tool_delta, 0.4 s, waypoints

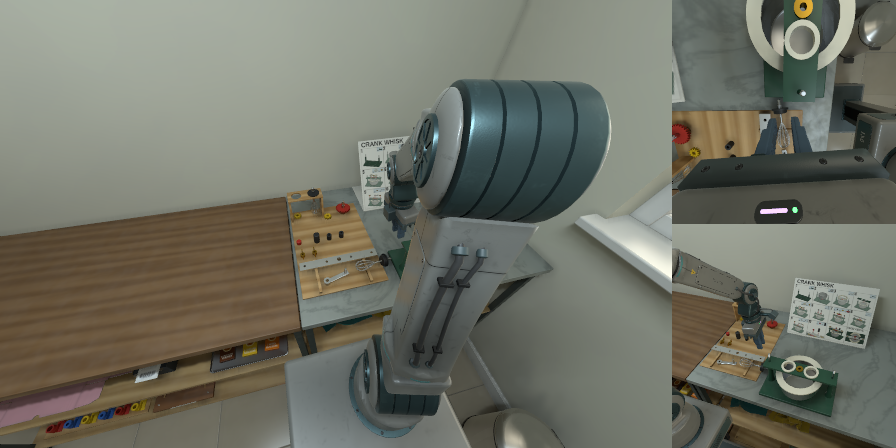R 190 502 460, 14 99 5, 31 0 -95, 20. Base. Head -14 46. Camera 696, 0 72 70, 100 0 0

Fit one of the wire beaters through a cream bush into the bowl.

R448488584501504497500 B500500500
